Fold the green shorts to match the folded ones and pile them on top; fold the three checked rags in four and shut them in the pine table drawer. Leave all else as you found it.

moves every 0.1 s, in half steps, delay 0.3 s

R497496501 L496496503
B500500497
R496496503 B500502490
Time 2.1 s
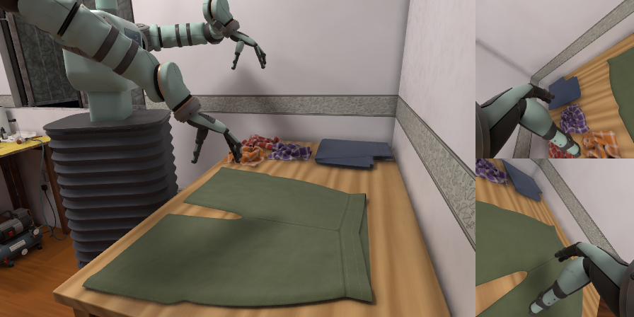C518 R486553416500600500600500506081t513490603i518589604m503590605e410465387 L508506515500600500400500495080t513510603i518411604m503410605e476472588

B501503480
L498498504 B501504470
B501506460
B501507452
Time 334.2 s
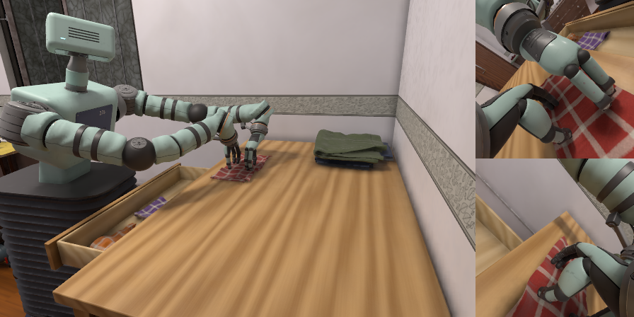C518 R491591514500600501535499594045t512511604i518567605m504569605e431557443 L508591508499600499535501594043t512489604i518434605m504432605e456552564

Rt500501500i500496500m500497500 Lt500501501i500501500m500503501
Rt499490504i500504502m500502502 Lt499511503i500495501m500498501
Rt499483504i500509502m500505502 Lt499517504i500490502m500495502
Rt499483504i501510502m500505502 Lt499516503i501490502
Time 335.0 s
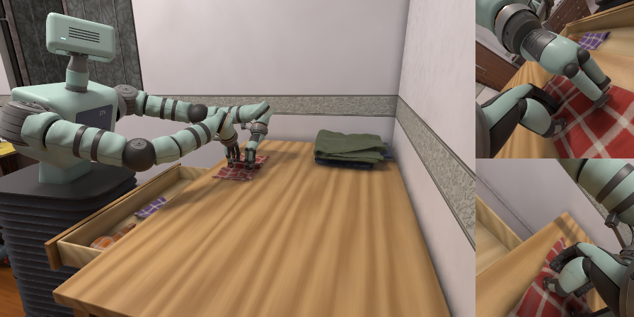C518 R491591514500600502535498594023t513524603i517559605m504561604e431557443 L508591508499600498535502594024t513476603i517440605m504439604e456553564

Rt501488500i500502500 Lt500511501i500501500
Rt501495501i499500500m500500501 Lt500504501i499503500m500500501
Rt501502500i500498500m500499500 Lt500497500m500501500
Rt501516498i499490499m500495499 Lt501483497i499510498m500506499
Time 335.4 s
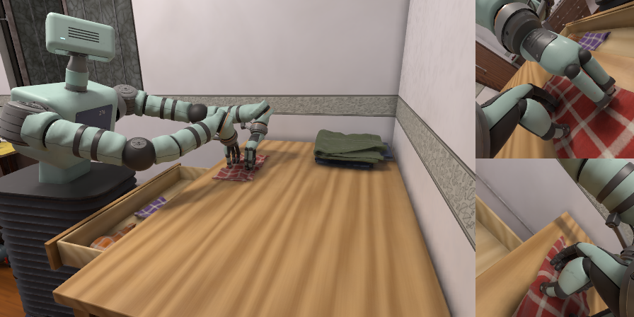C518 R491591514500600502535498594036t512516604i518566605m504564605e431557443 L508591508499600498535502594036t512484604i518434606m504436605e456552564

R499510497500500500500t503528492i500482496m500491497 Lt502472492i500517496m500510497
Rt503533489i499480494m500489497 Lt503469489i500519494m500511496
Rt503526490i500483494m500490497 Lt503478492m500509498
Rt501511496i500490497m500493499 Lt501495499i500505499
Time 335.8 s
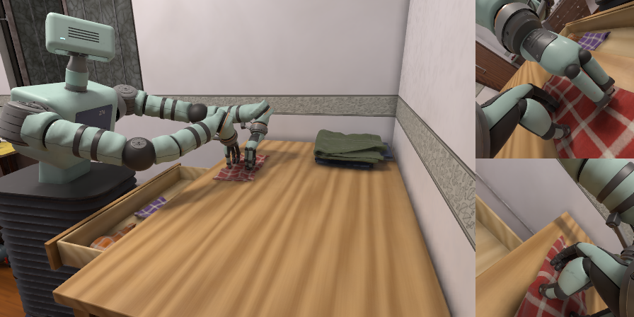C518 R491591514500600502535498594036t512515604i518564605m504563605e431557443 L508591508499600499535501594033t513483605i517438605m504438605e456552564

R497502496t500502501i500496500m500497501 Lt500501502i500502501m500501502
Rt500497503i500498501m500499502 Lt499504503i500500501
Rt500496502 Lt499504502
Rt499493503i500501501m500501501 Lt499507502i500498501m500498501
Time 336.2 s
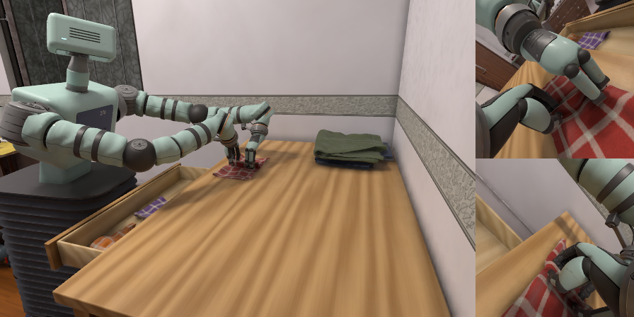C518 R491592514500600502535498594000t514539599i518551602m504553602e431557443 L509592508499600498535502594001t514462599i518450603m504448602e456553564

Rt499489503i500505502m500504502 Lt499510503i500495502m500496502
Rt499487503i500506502m500505502 Lt499512503i500493502m500495502
Rt499488503i500507502m500505502 Lt499512503i500493502m500495502
Rt499488503i500507502m500505502 Lt500511502i500493501m500495502
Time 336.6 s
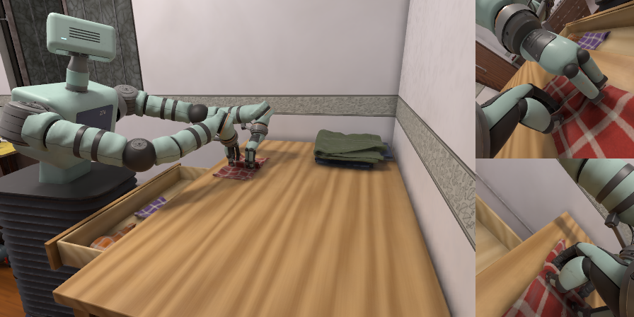C518 R491591514501600502535498594004t514535601i518550603m504552603e431557443 L509592508499600498535502594004t513466602i518450603m504449603e456553564

Rt500489502i500507501 Lt500511501m500496501
Rt500489502i500506501m500504501 Lt500510501i500496500m500496501
Rt500496501i500500501m500499500 Lt500505501i500498500m500498501
Rt500502500i500497500 Lt501493499i500505499m500502500
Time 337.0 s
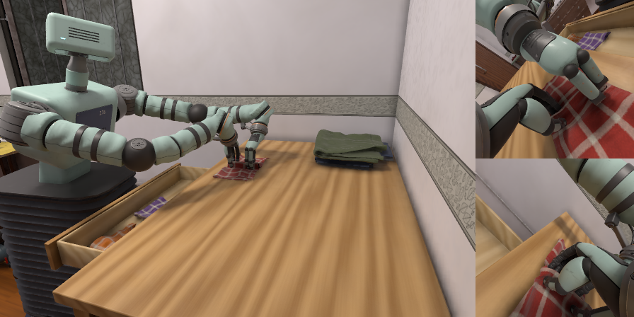C518 R491591514501600502535498594016t513527604i517554605m504555605e431557443 L508591508499600498535502594016t513474604i518444605m504445605e456553564

Rt501511497i500492498m500496499 Lt502482495i500513497m500506498
Rt502520494i500486496m500493498 Lt503472489i499519494m500510497
Rt503526489i500483493m500491496 Lt503473487i499518493m500509496
Rt503523489i499485494m500492497 Lt502481491m500507498
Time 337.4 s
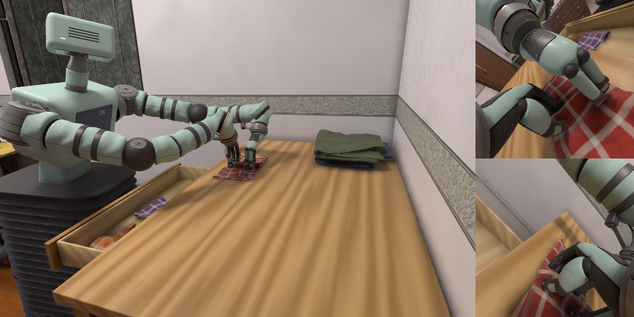C518 R491591514501600502535498594020t512524604i517557606m504556605e431557443 L508591508499600498535502594021t513477604i518442605m504444605e456552564

Rt502516492 Lt502483492i500512496m500505499
Rt502517492 Lt502482491i500513495
Rt503519490i500486494m500494498 Lt503481490i500515494m500507498
Ri500485494m500493498 Lt502480489
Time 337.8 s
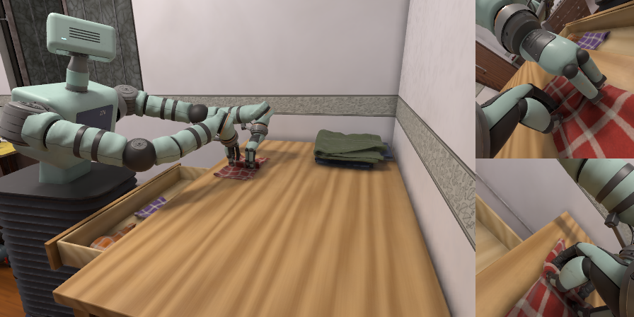C518 R491591514500600502535498594000t514537601i518548603m504550603e431557443 L509592508499600498535502594000t514463601i517452603m503451603e456553564

Rt503520490i500484494 Lt502479489i498516493m501508497
Rm501492497
Rt504521489i501484493
Ri501483493m501492497 Lt502478489i498517493
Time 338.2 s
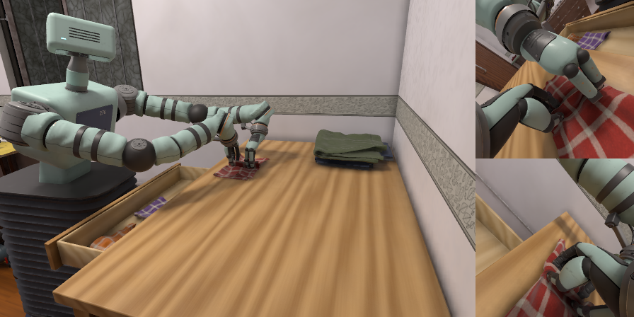C518 R491591514500600502535498594000t513537601i516549603m503549603e431557443 L509592508499600498535502594000t515463601i521452604m503452603e456553564

hold
Lt501478488m500508497
Rt502522488m500491497 Lt501478488
Rt502523488 Lt501478488
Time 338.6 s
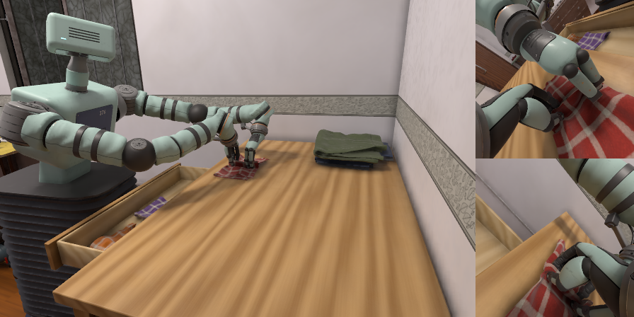C518 R491591514501600502535498594000t513537602i518548604m504549604e431557443 L509592508499600498535502594000t516463602i523452604m504452604e456553564

Rm500492497 Lm500507497
hold
Rm500492496
Rt503523487
R496504498 L497502501
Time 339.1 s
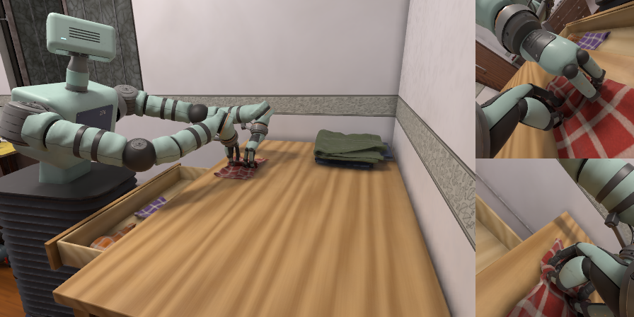C518 R491591514501600502535498594000t513538602i523545604m503547604e431557443 L509592508499600498535502594000t516461602i525453604m504455603e456553564

R496498500 L497496501
R496488500 L497488501
R493478501 L495476502t501478487i491516493
R490470502 L491468500
R488470501 L488470501
R487474500m502491496 L486474502t501478487m500507497
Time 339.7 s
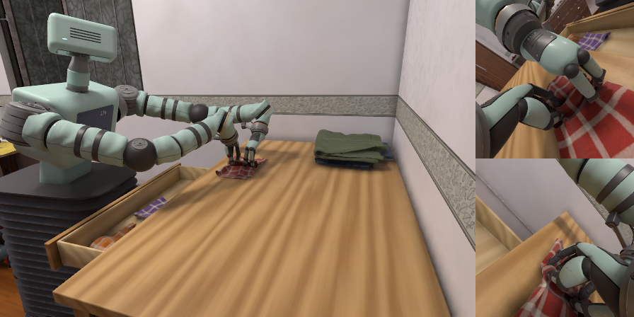C518 R491590514500600502535498594000t513539601i523545604m503547604e431557443 L509590508498600498535502594000t516461602i525453604m504455603e456552564

R481476502t504521488 L483476503
R479478503m501491496 L481478502
R479480503 L479480503t502477487m501507497
R479484501 L480484504
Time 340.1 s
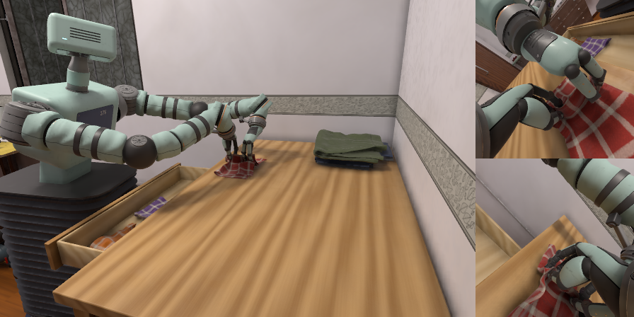C518 R489584515500600502535498594000t512540601i523544603m503547604e432555441 L507584508499600499535502594000t515461602i525454604m503455603e457551567

R484488501 L484490501i491516492
R488492501t505521488 L487492500
Li492517492
Li493519491m501508496
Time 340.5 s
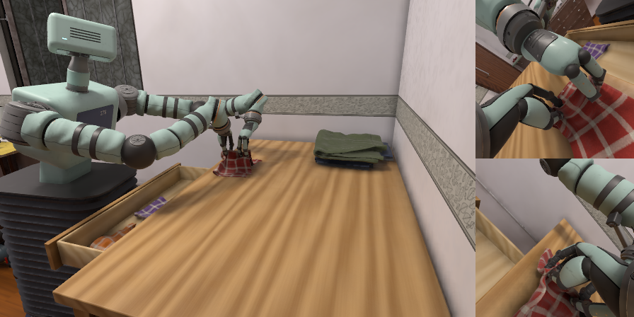C518 R485581515500600501535498594000t512540601i523544603m503548604e432554439 L503581509499600499535502594000t515460602i525454605m503456604e456550572

Ri493487494 L498498499
Li497521490
Lt503477487
Rt505522488m501490496
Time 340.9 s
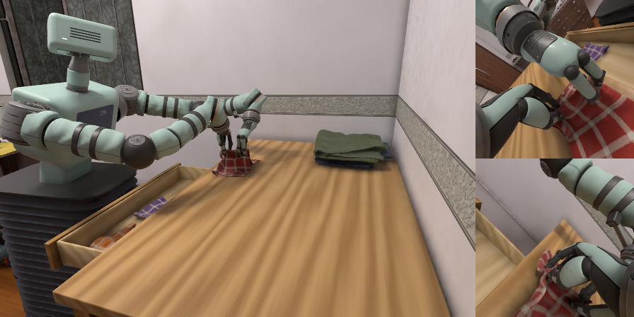C518 R485580515500600502535498594000t512540601i523544603m503548605e432554439 L502580509499600499535502594000t513460602i520451605m502456604e456551573

hold
R496496500m501489495 L498496499i498522489
R496484500t505522487i493487493e496488504 L496484498501500498500e498486490
R494466499501500498500e489468508 L496464498e493466483
R494450499t506522487i494486493e482450513 L496448498499500497500t504477486e488450476
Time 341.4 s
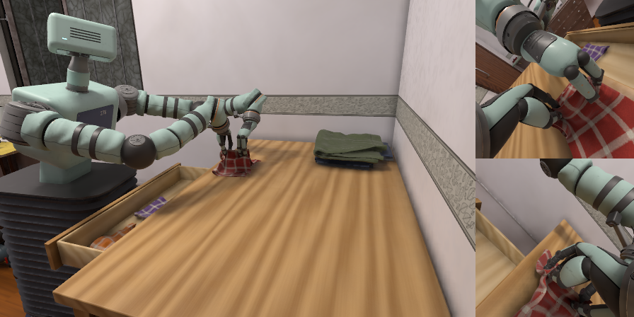C518 R485580515500600502535498594000t511540602i524543604m503548605e432554439 L502580509499600499535502594000t512459602i518451606m502456604e456551573

R494442499i497483491e482442518 L494442499e485444472
R494446499e483444521 L496446500e487444469
R496454498498500499500e483450521 L498454499e487446469
R498462499m503488494e482454522 L499462497e487450469
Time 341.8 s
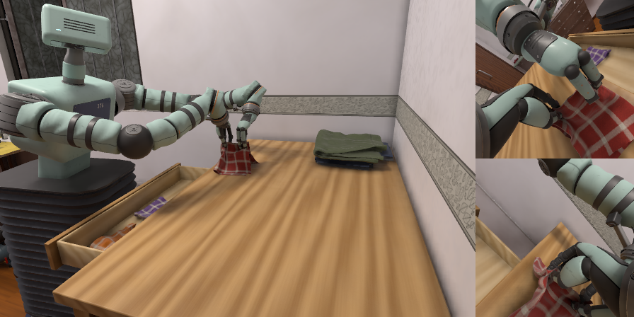C518 R484572516501600502535498594000t509541601i518545604m501549605e430547440 L502572509500600498535502594000t512459602i519451606m502456604e454544572

R498466499e482458522 L499464497e486450466
R498462499502500501500e482456522 L498462499e487448464
R496462498e481456524 L498462499e486448461
R496472498e480462526 L498470499e484448456
